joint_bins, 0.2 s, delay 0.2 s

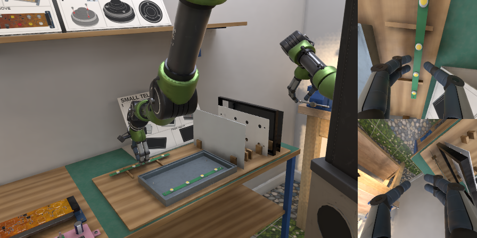R joints 1 14 102 -43 -104 -92, 575 -310 253, 24 -4 -97, 17 99 0, 27, tips 0 -23 146, 12 22 147, -12 22 147. L joints 13 27 50 -10 -40 -163, 650 361 44, -4 -2 -100, 92 40 -5, 25, tips 0 22 145, 12 -20 146, -12 -21 147. Torso joints 766. Base. Camera -362 369 556, 93 -17 -33, -20 -98 -6

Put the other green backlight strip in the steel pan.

128 128 128 128 128 128 56 128 128 128 128 128 128 128 128 128 128 129 125 128 130 128 51 128 128 128 128 128 128 128 128 128 128 128 128 128
